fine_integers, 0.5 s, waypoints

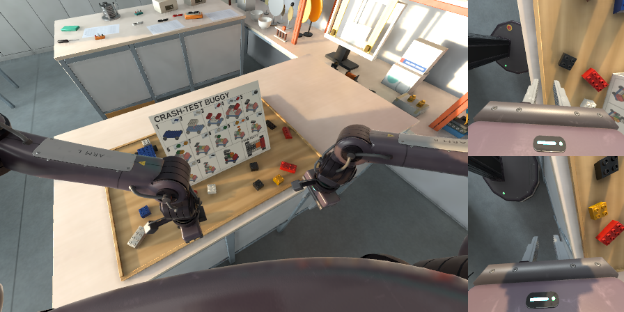R 339 -307 83, 0 1 -100, 99 14 1, 30. L 307 79 77, 0 1 -100, 98 21 0, 30. Base. Head -8 54. Camera 128 -25 686, 58 -8 -81, -14 -99 -1
33870,-30674,8348,-20592,-23671,-175,2989,30703,7861,7686,-19761,-24374,-91,2989,0,0,0,-1439,9389

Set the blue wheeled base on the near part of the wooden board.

33696,-29698,8734,-20640,-23734,-31,2989,30504,8833,7664,-19799,-24425,6,2989,764,3010,-537,-1420,9381
